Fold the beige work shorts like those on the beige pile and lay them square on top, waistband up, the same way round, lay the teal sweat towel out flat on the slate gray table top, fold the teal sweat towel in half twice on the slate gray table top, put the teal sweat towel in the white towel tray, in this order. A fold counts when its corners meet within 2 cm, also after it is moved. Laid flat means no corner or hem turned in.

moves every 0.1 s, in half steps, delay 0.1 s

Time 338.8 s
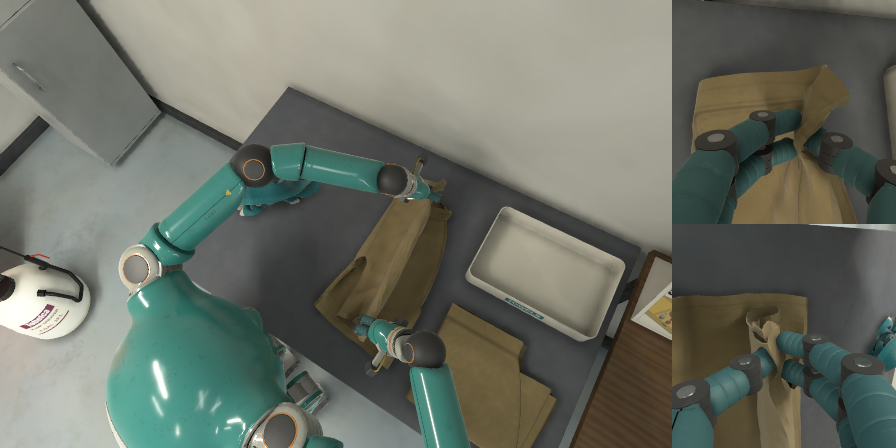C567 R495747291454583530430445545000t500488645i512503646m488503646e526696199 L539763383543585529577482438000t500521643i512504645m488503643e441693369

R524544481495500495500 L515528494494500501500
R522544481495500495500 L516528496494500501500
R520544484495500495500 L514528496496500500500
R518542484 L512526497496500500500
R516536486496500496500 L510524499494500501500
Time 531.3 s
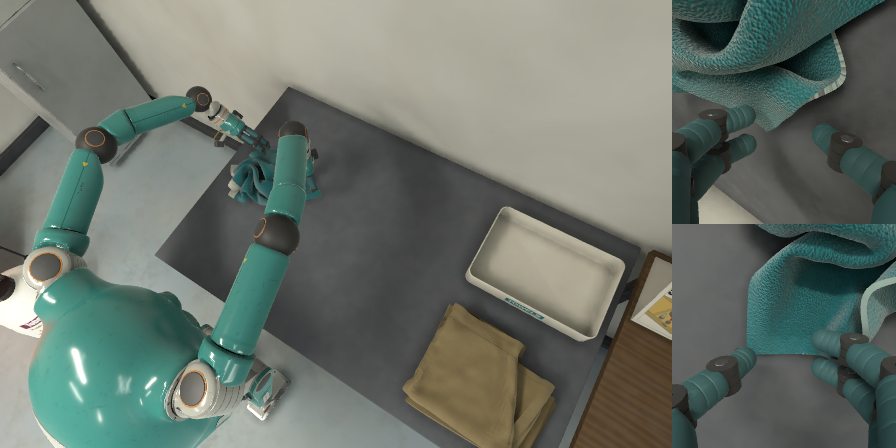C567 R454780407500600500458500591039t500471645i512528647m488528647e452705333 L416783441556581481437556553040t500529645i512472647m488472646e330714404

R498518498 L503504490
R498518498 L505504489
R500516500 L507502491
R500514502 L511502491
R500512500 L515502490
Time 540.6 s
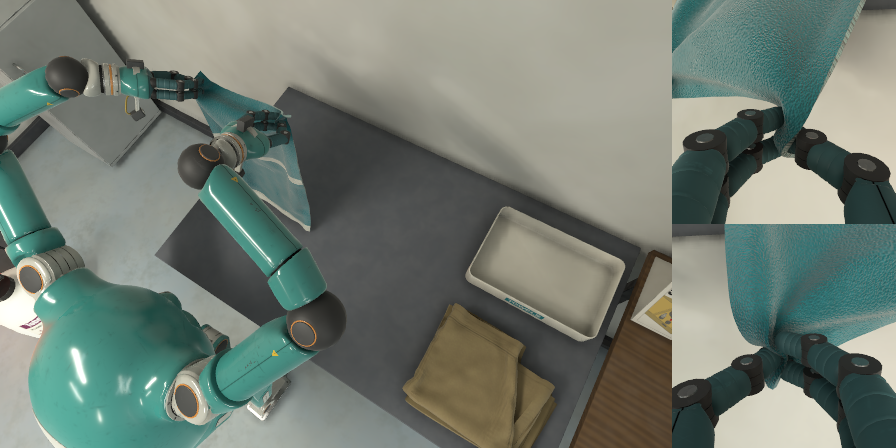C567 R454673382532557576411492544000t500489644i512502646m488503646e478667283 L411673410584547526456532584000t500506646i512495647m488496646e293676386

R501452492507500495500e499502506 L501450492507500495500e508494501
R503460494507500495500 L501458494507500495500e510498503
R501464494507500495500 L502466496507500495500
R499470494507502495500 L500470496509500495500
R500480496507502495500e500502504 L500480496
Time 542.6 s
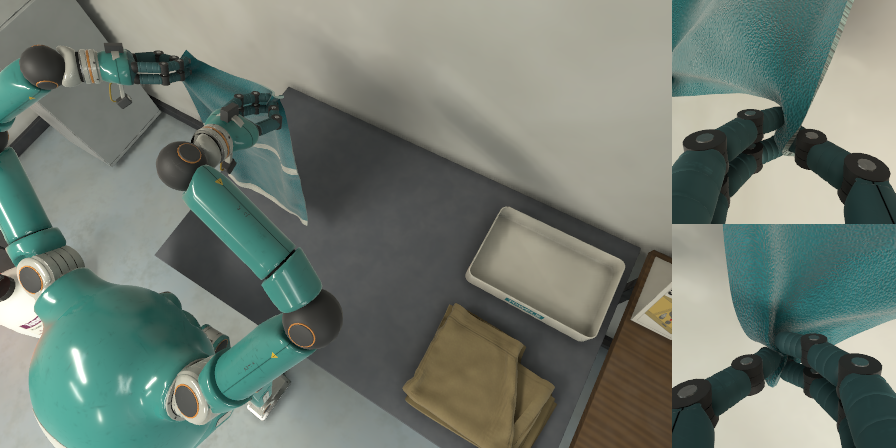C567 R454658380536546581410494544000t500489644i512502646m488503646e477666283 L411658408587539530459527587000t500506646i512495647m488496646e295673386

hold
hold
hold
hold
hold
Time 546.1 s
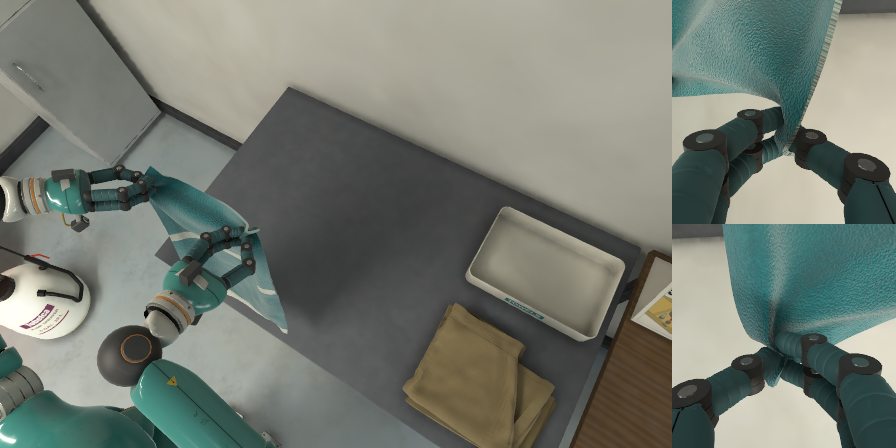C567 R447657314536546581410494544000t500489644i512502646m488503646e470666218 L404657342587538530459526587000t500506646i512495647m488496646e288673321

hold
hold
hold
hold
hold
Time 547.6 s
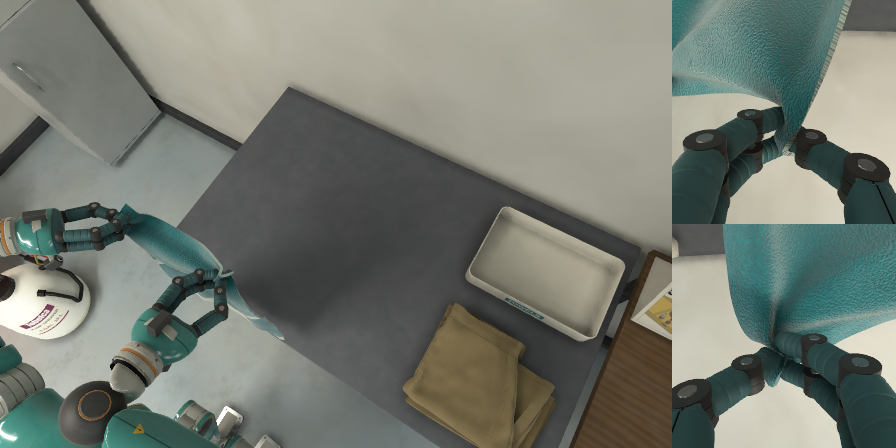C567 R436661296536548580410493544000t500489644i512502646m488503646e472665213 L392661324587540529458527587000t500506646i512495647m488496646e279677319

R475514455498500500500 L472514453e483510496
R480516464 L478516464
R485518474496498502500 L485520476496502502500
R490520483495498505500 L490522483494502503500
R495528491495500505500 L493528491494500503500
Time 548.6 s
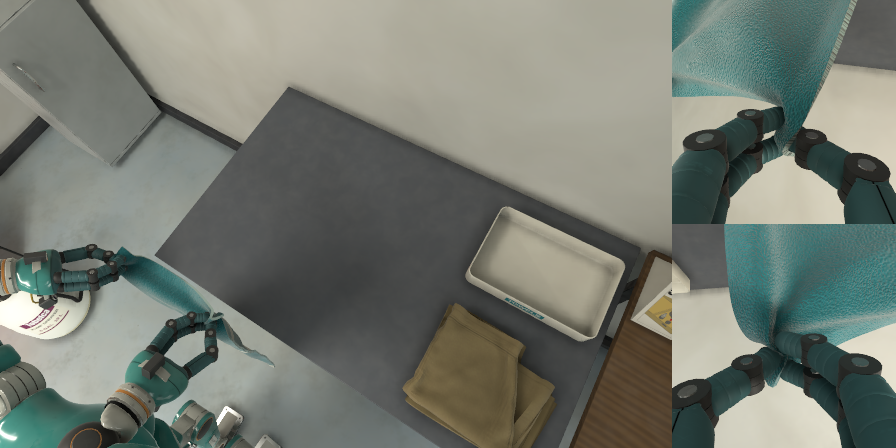C567 R429680283533556576411492544000t500489644i512502646m488503646e475667208 L385680312585547525457533584000t500506646i512495647m488495646e269683316

R497566494495500505500 L498566496495500505500
R498566496495500505500 L498566498493500505500
R500568498493500505500 L498566498493500505500
R500566500493500505500 L498566498494500503500
R500560500492500503500 L498562498494500503500
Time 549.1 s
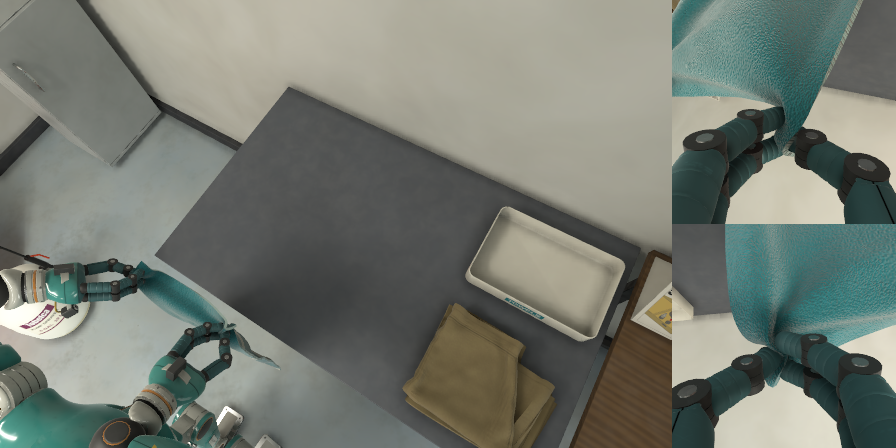C567 R429696282530562573411491544000t500489644i512502646m488503646e478671208 L384696311583551523455536582000t500506646i512495647m488495646e266687316

R500550500494500503500 L500552500493500505500
R500542500495500505500 L500542502493500505500
R502538502493500505500e504508502 L502536502495502505500
R502532504494500503500 L502532502496500504500e508520515
R502526502496500502500 L502528502496500504500e513532525
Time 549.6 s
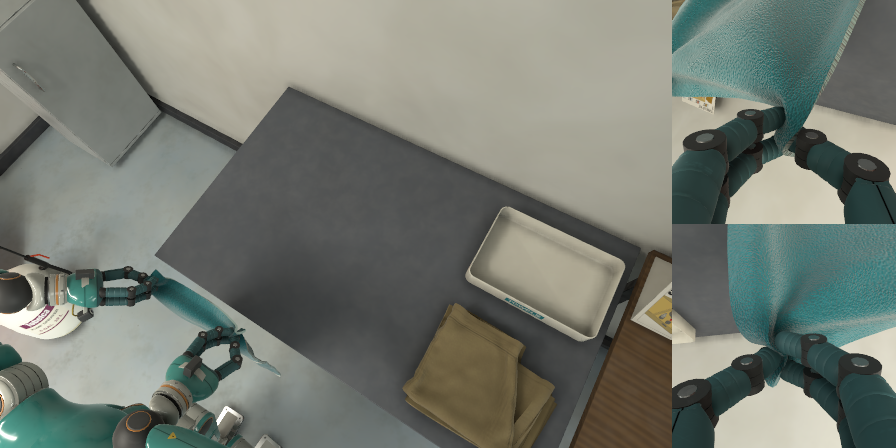C567 R429709282528567569411491545000t500489644i512502646m488503646e480675210 L384709311581555519455539580000t500506646i512495647m488495646e264690316

R502524502496500502500 L500526504496500504500e511532523
R502522504496500502500 L500522504496500502500e510530519
R502524504496500502500 L502524502496500502500e510532521
R503536506495500505500 L505536505495500505500e517542526
R505550509493500505500 L505550509493500505500e515554526
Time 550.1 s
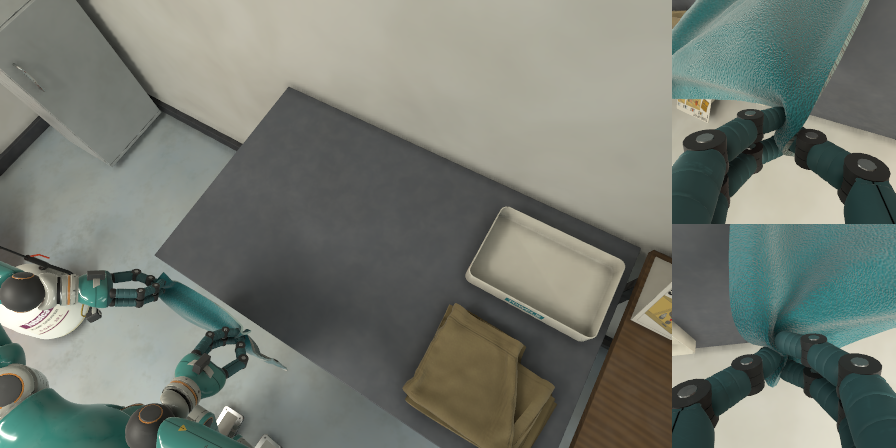C567 R429718283526571566411490545000t500489644i512502646m488503646e481679212 L385718312579559517453541578000t500506646i512495647m488495646e269701323

R509560511491500505500 L508560513491500505500e517558524
R510560513491500505500 L508562513491500507500e512546519
R510562515489500507500 L508562513491500507500
R510560515491500507500 L510560515491500507500
R510558517491500505500 L510558517491500505500
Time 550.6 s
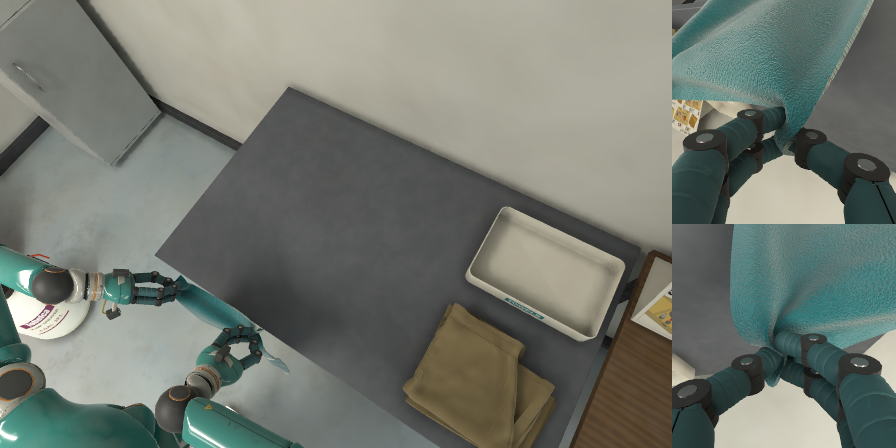C567 R432733286522577560412489546000t500489644i512502646m488503646e484685215 L387733315576564512451544575000t500505646i512495647m488496646e271711327

R512556517491500505500 L510556517491500505500
R512554519491500507500 L510554519491500507500
R514554520491500507500 L513552523491500507500
R517554526493500505500 L517554526491498505500
R520554530493500505500e502524514 L520556530493498505500
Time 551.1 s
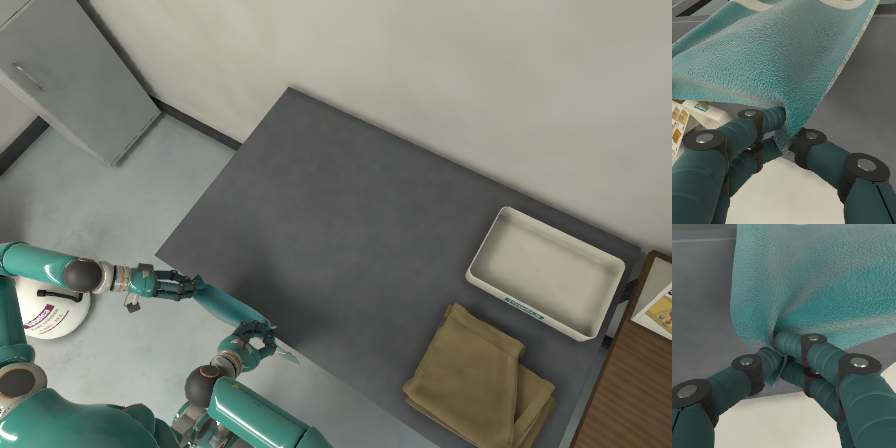C567 R435748292517583552413488547000t500489644i512502646m488503646e486694218 L390748321572569506448548571000t500505646i512495647m488496646e274720330

R524554533491500505500 L520554534493500505500
R526552537493500505500 L522552538493500505500
R525550539493500505500 L525550539491500507500e527526511
R525544539493500505500 L525544539491500507500
R527538539493500505500 L525538539493500505500
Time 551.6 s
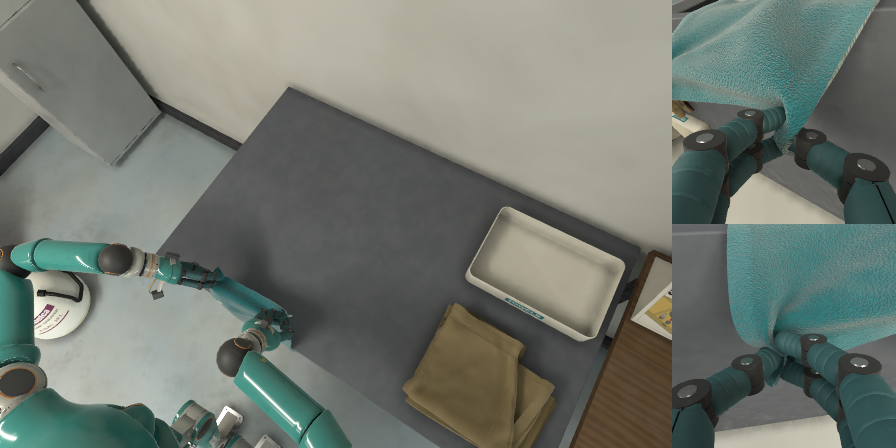C567 R441763302513588546413488548000t500489644i512502646m488503646e487702223 L397763330568573500446551567000t500505646i512495647m488496646e281730333

R526534537491500505500 L522534538493500505500
R526528537493500505500 L523528540495500505500
R525524541496500504500 L525524541496500502500
R527522543498500502500 L527520543496498502500
R529520545498500500500 L529520545
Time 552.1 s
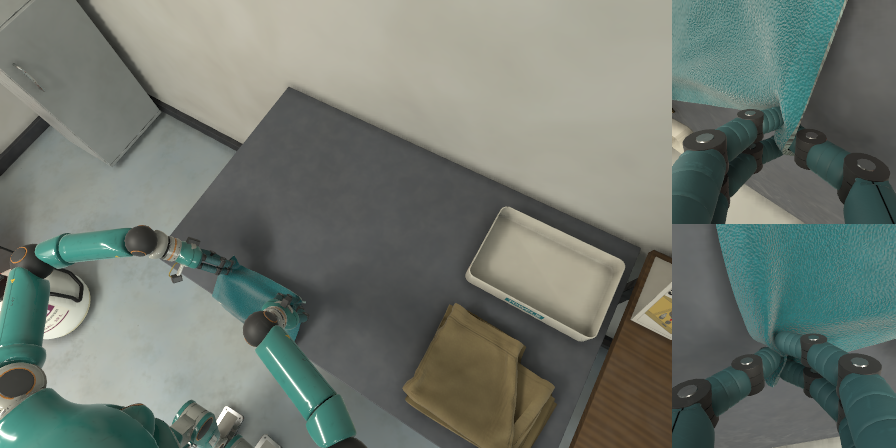C567 R449772314509591540414487549000t500489644i512502646m488503646e485708229 L404772342565576495443553563000t500505646i512495647m488496646e292737335

R529518545498500500500 L530518547498500502500
R529516545496500502500e487508528 L527516545496500502500
R527514543 L527514543
R524512537498500502500 L525514539498500500500
R522510532498500502500 L520510532498500502500
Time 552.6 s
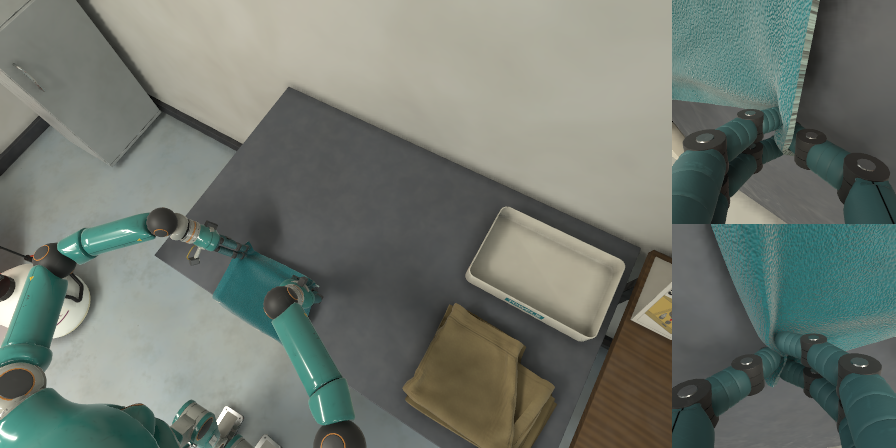C567 R457776326507593537414487549000t500489644i512502646m488503646e482712236 L412776354564576493443554562000t500505646i512495647m488496646e303740337

R517508524498500502500 L515508526498500502500
R510506515 L510504517498500500500
hold
hold
hold
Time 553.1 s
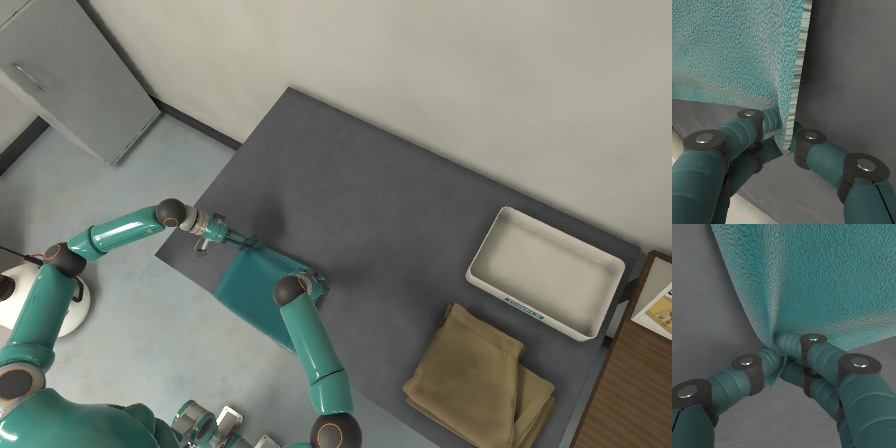C567 R459778329506593536414486549000t500489644i512502646m488503646e481713238 L414778358564577492442554561000t500505646i512495647m488496646e307741337

hold
hold
hold
B502500500
B508500500
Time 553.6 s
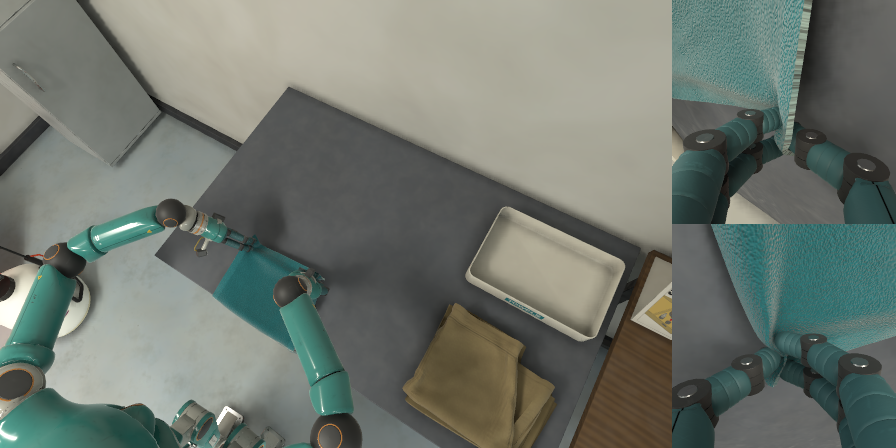C567 R459777329506593537414486549000t500489644i512502646m488503646e481713238 L414778358564577492442554561000t500505646i512495647m488496646e307741337

B519500500
R502502504498500500500 B531501500
B541501501
B550501501
B557500501
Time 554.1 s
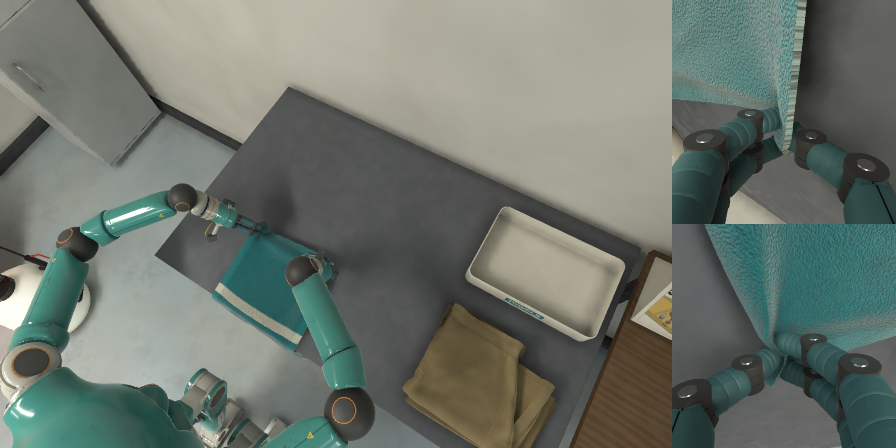C567 R466777342506593536414487549000t500489644i512502646m488503646e487713249 L422778371564577492442554561000t500505646i512495647m488496646e313741348

B561500500
B564501500
B564501501
B562501501
B558500500
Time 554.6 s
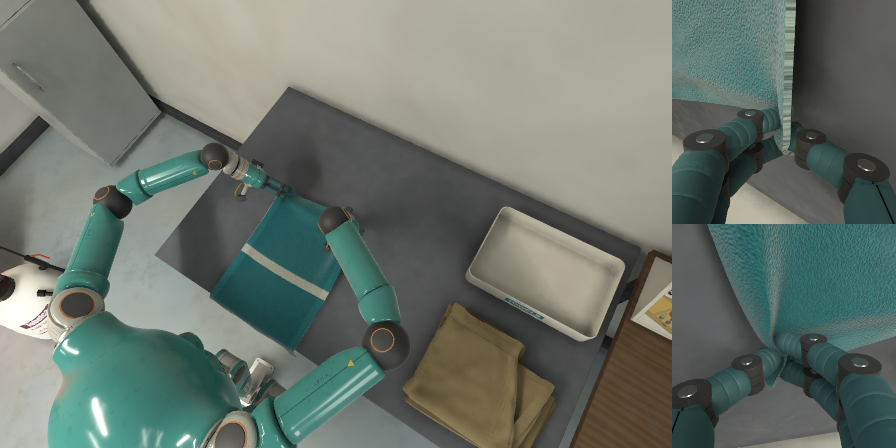C567 R486778375506593536414487549000t500489644i512502646m488503646e509713284 L442778404564577492442554561000t500505646i512495647m488496646e334741382

B552500500
B544501501
B534501501
B523500500
B511500500
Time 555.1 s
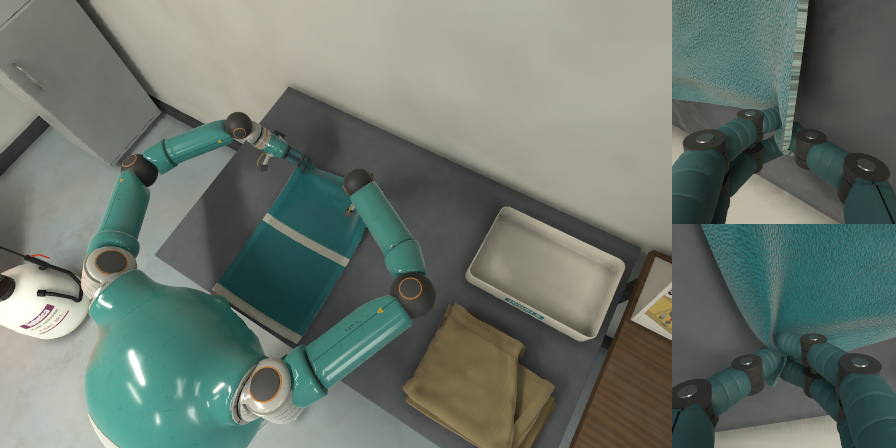C567 R498778394506593536414487549000t500489644i512502646m488503646e520713303 L453778423563577492442554561000t500505646i512495647m488496646e346741401

hold
hold
hold
hold
hold
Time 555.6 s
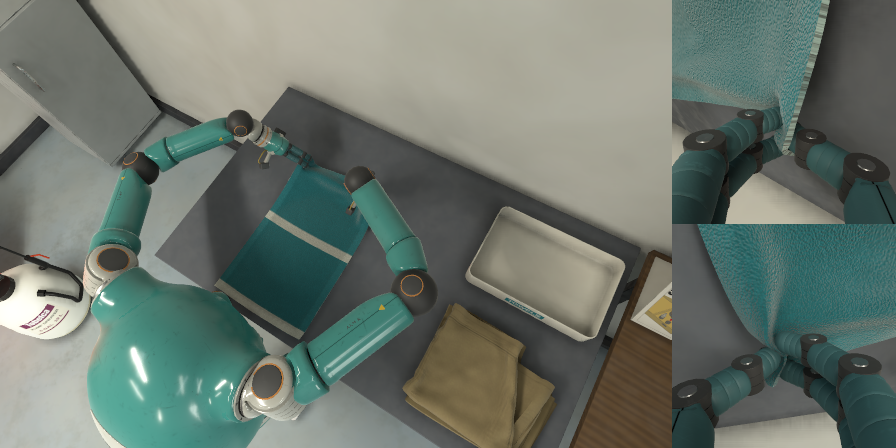C567 R498777394506593536414487549000t500489644i512502646m488503646e521713304 L453777423564577493442554561000t500505646i512495647m488496646e346741401

hold
hold
R505504505498500500500 L505502505498500500500
R509508511494502501500 L511506511498500502500
R514512516492502501500 L514510516496500502500
R516512518492500501500 L516510520496500502500
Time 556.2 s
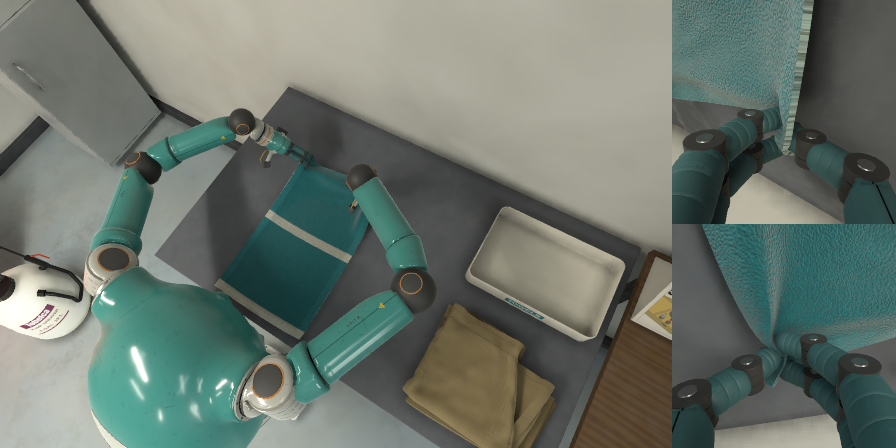C567 R500779396506594533414488550000t500489644i512502646m488503646e519714307 L455779424563577492441554560000t500505646i512495647m488496646e349741401

R518514520494500501500 L520510520496500502500
R519516524494502501500 L521512522
R519516524494502499500 L521514524498500502500
R519516522494502499500 L521512524496500502500
R519514522494502501500 L519510522496500502500
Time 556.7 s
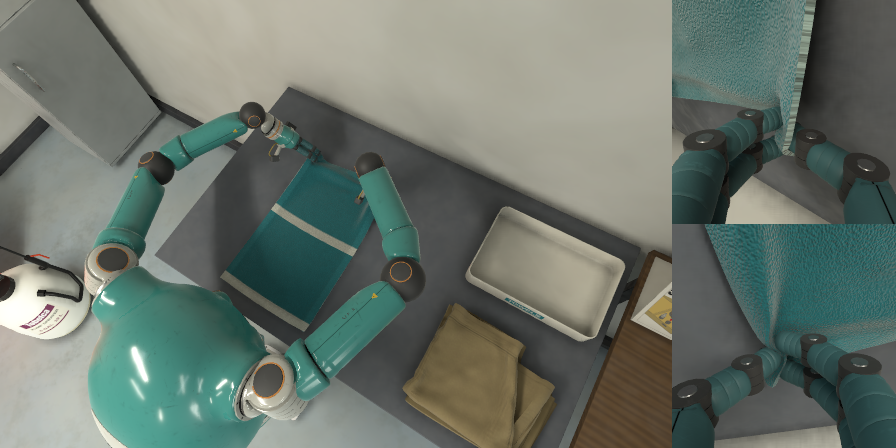C567 R504782401506596528415490551000t500489644i512502646m488503646e515717312 L460782430561578489441555559000t500505646i512495647m488496646e357742401

R516514520494502501500 L518510518
R514510515494500501500 L514510515498500502500
R509508511494500501500 L509506511496500502500
R505504507 L505502507
hold
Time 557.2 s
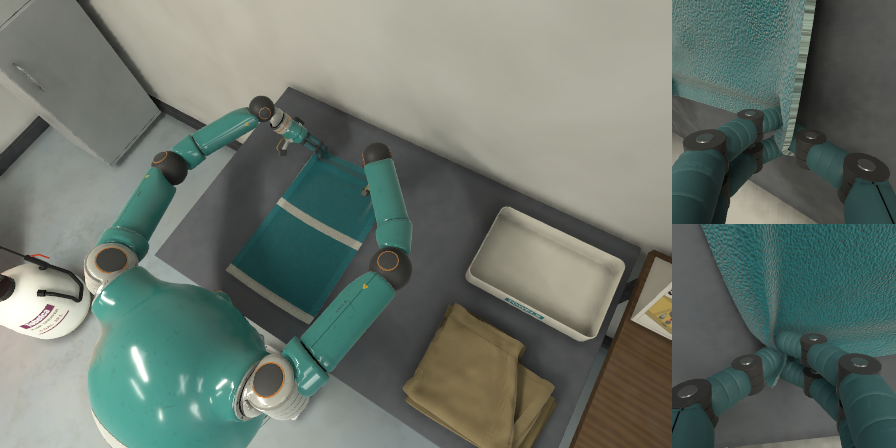C567 R508786406505597522415493553000t500489644i512502646m488503646e509720319 L464784434560579486440555557000t500505646i512495647m488496646e366741400

hold
hold
R502500500498500500500
R502504502490502501500t500523487i500482489m500484491 L500502502498500504500t500475484i500521488m500518490
R500508504482502502500t500505496i500501497m500503498 L502504502495498511500t500496495i500501496m500499497
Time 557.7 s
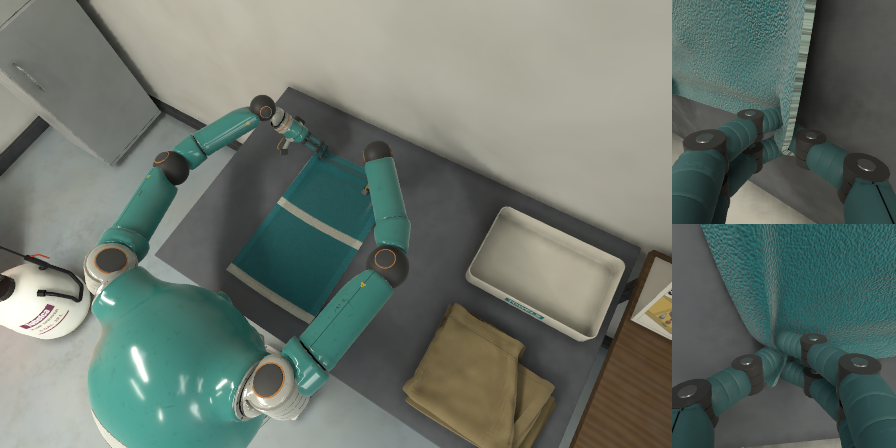C567 R509786406505598520415493553000t500489644i512502646m488503646e508720319 L464784434559579486439555557000t500505646i512495647m488496646e367741400

R501510506480500502500t500486501i500522500m500522501 L502506504493498513500t500519499i500481499m500480500
R500508504482500502500t500479501i500526500m500524501 L500506504493498513500t500526500i500478499m500476500
R500502500488502499500t500477502i500529500m500528501 L498502502499498508500t500529501i500473500m500473501
R500500500t500487501i500518500m500515500 L500500502503500506500t500515501i500485501m500486501
R504502500500500500500t500496500i500512500m500506500 L495502505503500508500i500493501
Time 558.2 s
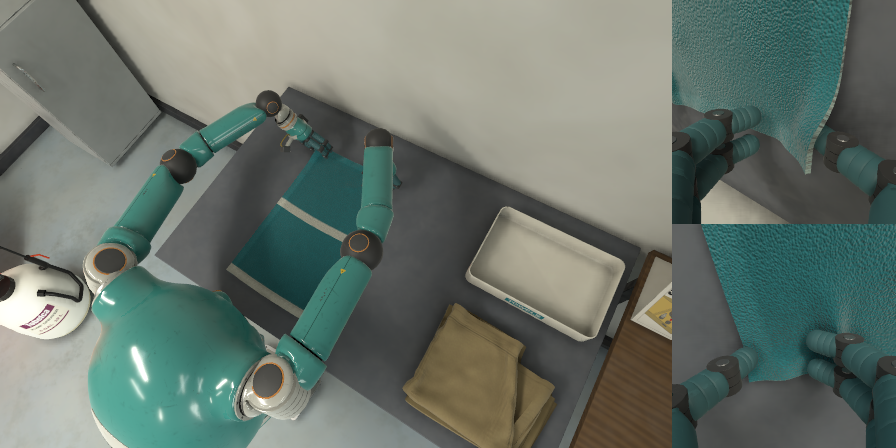C567 R509788406504600506416500555045t500468645i512530646m488531646e494723330 L464785435552584485433551555042t500529644i512470646m488469646e374738399

R506502499i500502500 L495504505503498508500t500505501m500500501
R506500497t500501500i500500501 L493504507505498505500t500506501i500501500m500501500
R506500497498500500500i500498501 L491504507505498505500
R508500497 L489504507503498506500t500506501
R506500497i500498500 L489504507503500506500
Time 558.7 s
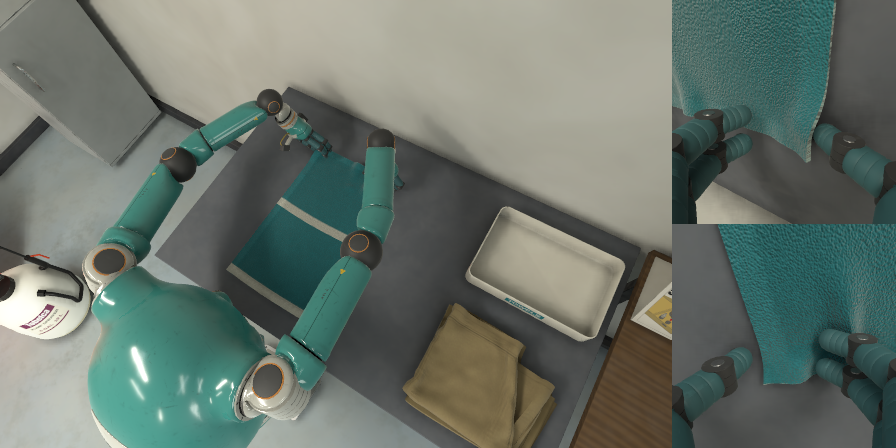C567 R510788406503600505416500554046t500468645i512532646m488531646e495723330 L463785436547587488430545555044t500530645i512469647m488469647e374736400

R509502495i500498500 L487504510503500506500t500506502
R509502495 L487502510503498506500
R507500495 L485502510503498506500
R507500495 L485504508505498505500
R508500497498500500500 L485504510505498505500
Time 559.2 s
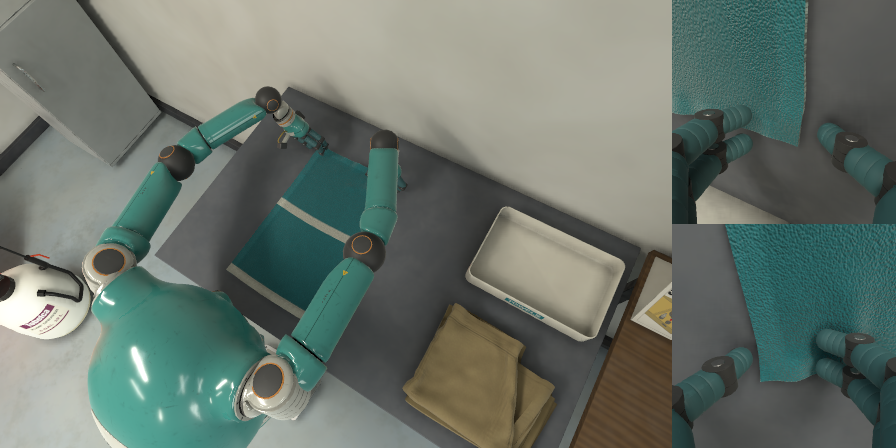C567 R512788404503600505416500554045t500469645i512531646m488531646e497723328 L459784439542590492427540556047t500534646i512469647m488470647e373734400

R508500497i500499501 L483502510503500506500t500502500
R507498495500500500500 L479500512505498509500
R509494493502500500500 L476496515507498511500
R511488493504500498500i500499500 L474490515507498511500t500499500
R509482493 L472486515508498513500t500497499
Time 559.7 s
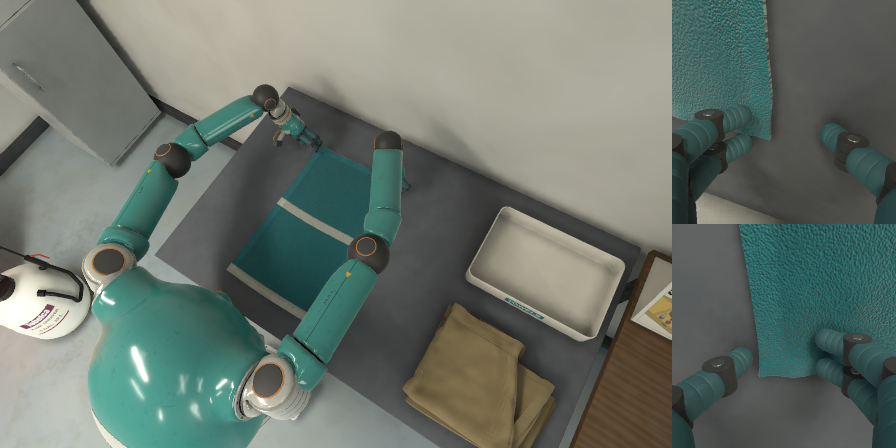C567 R515786403504600506416500554045t500469645i512530647m488531646e500722326 L453784443535594497423530556049t500535646i512469647m488470647e371732401

R507478495502500498500i500500499 L473486513508496513500
R505476495 L481484510507498511500
R501476494502494500500e518478482 L487480506507504511500t500499500
R499472490504490500500i500501500 L492476499507508509500
R496468486502488500500 L493470491505510507500
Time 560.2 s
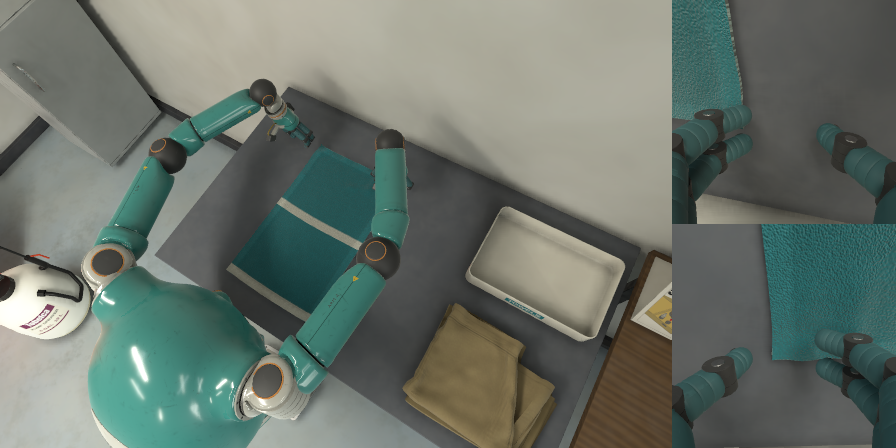C567 R516780401505600508414500551044t500469645i512530646m488531646e505717322 L448779445525597504421518559046t500532645i512469647m488470647e371727402

R494462485502488500500 L492466487505510507500
R494460483502488500500 L492464483505512507500
R494458481502488500500 L490460483503512510500
R493458479502488500500 L490458481503510510500
R493460479502488498500 L492460481505510507500
